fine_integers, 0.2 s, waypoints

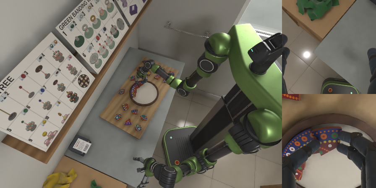R 435 -521 63, -1 0 -100, -99 -13 1, 28, tips 0 -23 145, 12 23 147, -12 20 147. L 575 259 316, 57 4 -82, 7 -100 0, 126, tips 0 75 145, 12 -74 147, -12 -74 147. Base. Camera 579 374 1357, -8 -51 -86, -99 15 0
43474,-52140,6337,23585,-20660,-50,2775,0,-2335,14530,1152,2306,14685,-1151,1994,14695,57533,25894,31557,-29747,-1091,-9315,12610,0,7516,14544,1151,-7406,14654,-1152,-7407,14654,0,0,0

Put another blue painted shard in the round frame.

43474,-52140,5737,23600,-20659,-49,1298,0,-1443,14333,1151,1431,14448,-1151,1303,14495,57521,25867,31571,-29730,-1046,-9301,12610,0,7519,14542,1152,-7410,14652,-1151,-7410,14652,36,46,4
